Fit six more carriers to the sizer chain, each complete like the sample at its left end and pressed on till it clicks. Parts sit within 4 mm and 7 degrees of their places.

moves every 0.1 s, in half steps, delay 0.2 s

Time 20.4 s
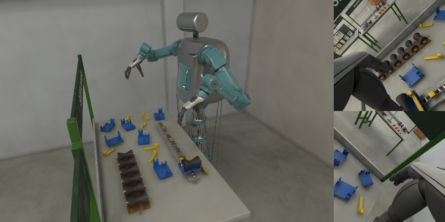C525 R432621675500600500406500466096t515488623i521606624m504606625e461600752 L523639521500600500594500534096t515512623i521394624m504394625e597630557

hold
Lt500502499i500498499
Lt500508497i500491496m500495498
Lt499515492i500485491m500486492
Lt500520487i500478485m500483489
Lt500517487m500484488
Lt501510490i500489490
Lt501505495i500494494m500492493
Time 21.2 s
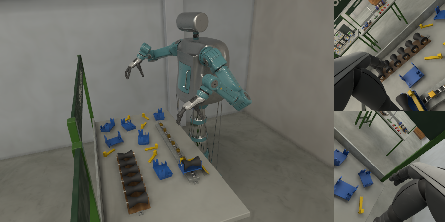C525 R432621675500600500406500466096t515488623i521606624m504606625e461600752 L523639521500600500594500534096t515526616i521382619m504383619e597630557

Lt499502498
Lt500500499i500501500m500499499
L485506517500506500500t499495505i500510508m500508507
L462514542500514500500t500488509i500514511m500512510
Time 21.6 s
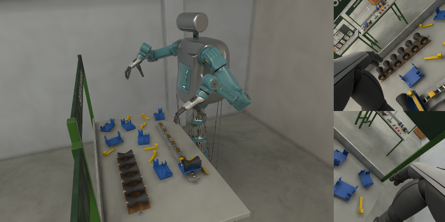C525 R432621675500600500406500466096t515488623i521606624m504606625e461600752 L523639521500600500594500534096t516536607i521371608m504371609e597630557

L443524565500524500500i500512509m500512509
L430528580500530500500t500490506m500506504
L425532589500532500500t500497503m500501500
L423532592502532501500t500497501i500509503m500503500
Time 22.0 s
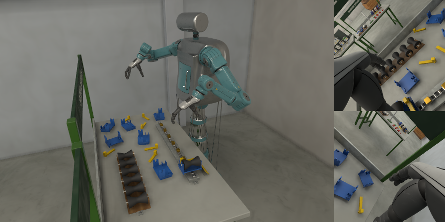C525 R432621675500600500406500466096t515488623i521606624m504606625e461600752 L516642528500600500597500525096t515527614i521382617m504381618e596630557

L425532594502534501500t500506496i500501500m500502501e453516490
L429532594502534501500t500501499e445520495
L432532597500534503500t500497502m500498500e443522501
L436532599500532503500t500484506i500508503m500504500e439524505
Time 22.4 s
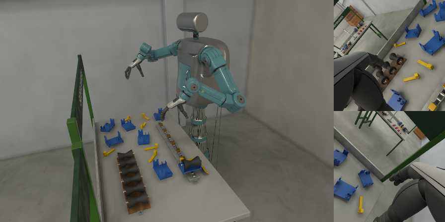C525 R432621675500600500406500466096t515488623i521606624m504606625e461600752 L501649547501600500600499502096t515523617i521389620m504384619e588632554

L440532600502532501500t500500499i500499500m500500501e436526513
L444534601502534501500t500500499m500499500e434526519
L448534603500534500500t500491503i500504501m500503501e437526526
L454532605500534500500t500502500i500498499m500499500e439524533
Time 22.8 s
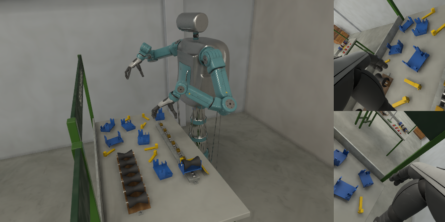C525 R432621675500600500406500466096t515488623i521606624m504606625e461600752 L486656570500600500597500476096t515518619i521389620m504386620e571639556

L460530607502532501500t500498501i500503501m500502501e443524538
L466532609502532501500t500492502i500506502m500504501e448524541
L472534610502534501500t500504498i500497499m500499500
L476532611502534501500
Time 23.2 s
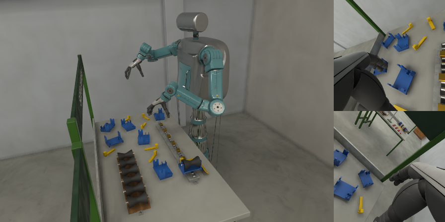C525 R432621675500600500406500466096t515488623i521606624m504606625e461600752 L478662589501600500590499456096t515517620i521388620m504385620e562642561

L481532612502532501500
L487532614500532500500
L492532617500532500500
L495532620502534501500
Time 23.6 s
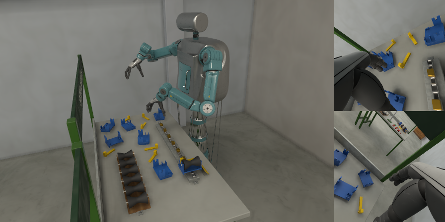C525 R432621675500600500406500466096t515488623i521606624m504606625e461600752 L472669613500600500577500436096t515520618i521386619m504385620e551646571

L501532622502534501500e451496534
L505532622502532501500e442488522
L508532622502532501500
L510532623502532501500
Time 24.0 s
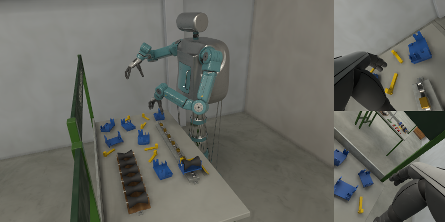C525 R432621675500600500406500466096t515488623i521606624m504606625e461600752 L471676638500600500559500419096t515521618i521385619m504385620e542647580

L514532624500532500500
L517530623500532500500e455486569
L517528613503530500500e444474553
L511524597503526500500e442466542
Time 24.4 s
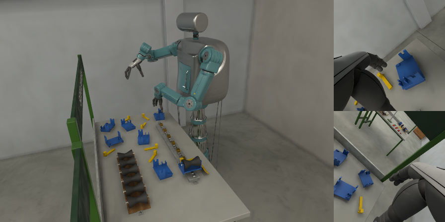C525 R432621675500600500406500466096t515488623i521606624m504606625e461600752 L474683663500600499538499408096t515521618i521385619m504385620e532646592

L509516563502516501500e459474529
L504506528e481488513
hold
L498500499501500498500
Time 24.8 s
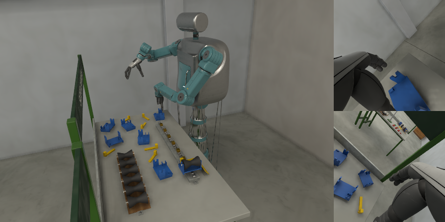C525 R432621675500600500406500466096t515488623i521606624m504606625e461600752 L476688683500600499521500402096t515521618i521385619m504385620e521640602

hold
hold
L498530499e494496495
L498558496t500498502i500503502m500503502e486492492
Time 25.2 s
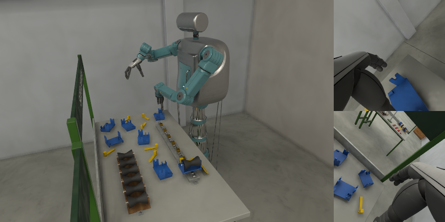C525 R432621675500600500406500466096t515488623i521606624m504606625e461600752 L476688684500600500520500402096t515521618i521385619m504385620e520639602

L499564494t500496503i500505503m500505503e485490494
L497550498i500505503m500505503e487490501
L500538500t500495502i500505503m500506503e494494505
L500528500t500494503i500505503m500505503
